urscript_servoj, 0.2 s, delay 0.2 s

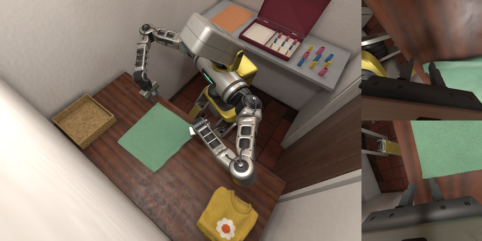R joints 86 59 -102 117 100 -81 -55, 315 -209 863, -31 12 -94, 89 38 -25, 37. L joints 99 49 -121 142 -88 60 159, 195 128 865, -29 -18 -94, 92 -33 -22, 37. Torso joints 388. Base. Camera 554 479 1811, -27 -43 -86, -87 48 3
servoj([1.5029, 1.0221, -1.7791, 2.0439, 1.7528, -1.4162, -0.9627]) # right
rq_move(170) # right
servoj([1.7201, 0.8536, -2.1150, 2.4815, -1.5345, 1.0459, 2.7725]) # left
rq_move(168) # left
set_torso([0.388])
set_base([0.000, 0.000, 0.0000])

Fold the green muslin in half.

servoj([1.5990, 1.0390, -1.7115, 2.0549, 1.7571, -1.4849, -0.8314]) # right
rq_move(163) # right
servoj([1.8662, 0.9397, -2.0424, 2.4700, -1.3379, 1.2501, 2.4617]) # left
rq_move(162) # left
set_base([0.000, 0.000, 0.0002])
